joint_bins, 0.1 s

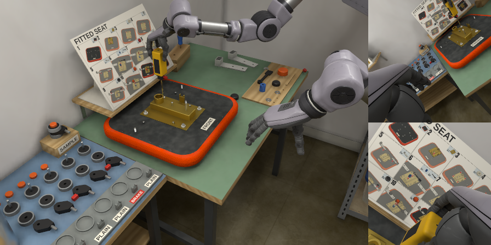R joints 39 0 64 -26 -77 45, 666 -341 256, 0 0 -100, 71 -71 0, 36, tips 15 20 124, 23 70 125, 5 71 125, -12 43 56, -28 40 50. L joints 10 36 124 52 -89 -18, 475 325 325, 6 6 -100, -74 67 0, 96, tips 15 12 123, 26 -105 124, 5 -106 125, -16 -106 122, -40 -102 103. Torso joints 578. Base. Camera 819 894 893, -15 -77 -62, -98 22 -3

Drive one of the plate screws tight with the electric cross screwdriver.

128 128 128 128 128 128 55 128 128 128 128 128 128 128 128 128 128 128 128 128 128 128 128 128 128 128 128 128 255 128 128 128 128 128 128 128 128 128 128 128 128 128 128 128 128 128 128 128
